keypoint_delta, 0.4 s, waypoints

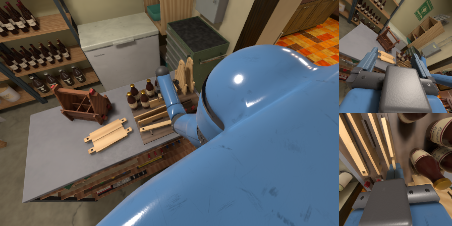R -39 756 604, 0 100 1, -39 -1 92, 5. L -442 434 -121, -27 13 95, 79 -53 30, 94. Base. Camera 878, 0 84 54, 100 0 0

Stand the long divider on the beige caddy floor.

R362498438496499506497499496 L500500500 B500500500
